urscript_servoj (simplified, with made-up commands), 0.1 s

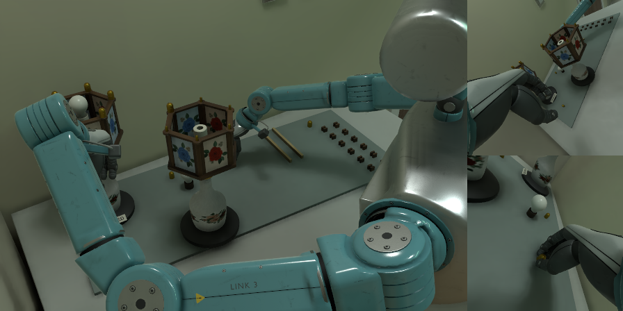R joints 64 32 -64 49 80 -42 -24, 650 -282 26, 0 0 -100, 87 49 0, 4, tips 15 37 124, 24 57 125, 6 55 125. L joints 84 36 -40 76 84 -93 -26, 579 220 355, 0 0 -100, -50 87 0, 34, tips 15 -22 124, 24 -71 125, 7 -71 125. Torso joints 296. Base. Camera 2 682 927, 43 -67 -60, -86 -51 -5
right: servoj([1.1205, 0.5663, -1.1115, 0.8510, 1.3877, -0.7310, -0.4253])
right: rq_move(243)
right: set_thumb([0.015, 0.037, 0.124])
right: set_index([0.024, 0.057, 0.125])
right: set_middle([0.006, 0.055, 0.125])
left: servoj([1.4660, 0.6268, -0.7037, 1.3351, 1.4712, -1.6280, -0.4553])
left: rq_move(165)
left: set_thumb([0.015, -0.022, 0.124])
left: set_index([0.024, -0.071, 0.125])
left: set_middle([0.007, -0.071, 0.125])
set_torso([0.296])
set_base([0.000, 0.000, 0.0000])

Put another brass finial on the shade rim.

right: servoj([1.1368, 0.5974, -1.1159, 0.9133, 1.3659, -0.7578, -0.3724])
right: rq_move(255)
right: set_thumb([0.016, 0.045, 0.121])
right: set_index([0.023, 0.052, 0.124])
right: set_middle([0.006, 0.051, 0.123])
left: set_thumb([0.016, -0.022, 0.124])
set_base([0.000, 0.000, -0.0001])
